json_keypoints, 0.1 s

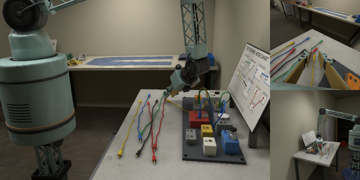R 420 -568 42, 65 40 -64, 52 -86 0, 33. Base. Camera -886 -612 501, 93 18 -31, 17 -98 -5
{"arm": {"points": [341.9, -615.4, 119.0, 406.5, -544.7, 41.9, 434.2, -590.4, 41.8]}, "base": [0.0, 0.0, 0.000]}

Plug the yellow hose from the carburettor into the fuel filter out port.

{"arm": {"points": [339.5, -616.0, 101.6, 407.7, -550.5, 24.8, 429.4, -586.7, 24.7]}}
